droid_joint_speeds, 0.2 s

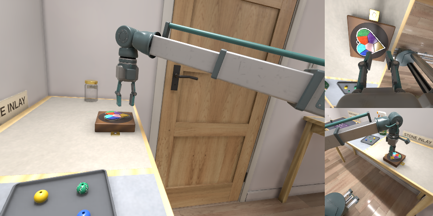R joints 50 99 190 190 0 -99 37, 584 -635 1051, 0 0 -100, -100 -5 0, 37. Torso joints 654. Base. Camera 751 -7 1227, -44 -85 -28, -90 43 12

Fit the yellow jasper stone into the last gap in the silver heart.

[0.00, 0.09, 0.007, 0.007, 0.00, -0.09, 0.00, 0.21, 0.000, 0.000, 0.000, 0.00]
